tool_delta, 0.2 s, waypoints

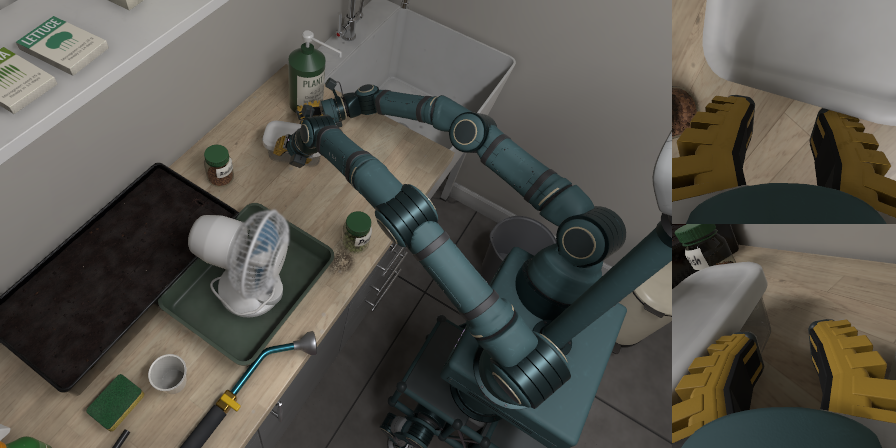R -18 1092 1052, -94 23 -24, -22 11 97, 36. L -45 1059 899, -35 86 38, 91 40 -6, 41. Camera 1145, 6 84 54, 100 -7 0

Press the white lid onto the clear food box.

R501497502502499498499 L507499497501500499499
